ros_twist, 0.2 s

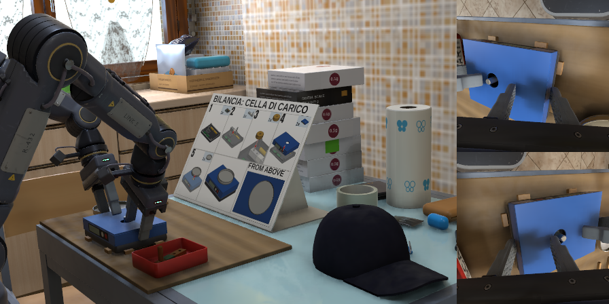R 434 -63 56, 0 46 -89, 0 89 46, 49. L 434 63 55, 1 -46 -89, 0 89 -46, 50. Base. Camera -140 -1242 465, 56 81 -20, 82 -58 -5

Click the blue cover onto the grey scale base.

right_twist: {linear: {x: 0.000, y: -0.008, z: -0.009}, angular: {x: 0.00, y: 0.00, z: 0.00}}
right_gripper: {position: 0.048}
left_twist: {linear: {x: 0.000, y: 0.007, z: -0.008}, angular: {x: 0.00, y: 0.00, z: 0.00}}
left_gripper: {position: 0.048}
cmd_vel: {linear: {x: 0.000, y: 0.000}, angular: {z: 0.00}}
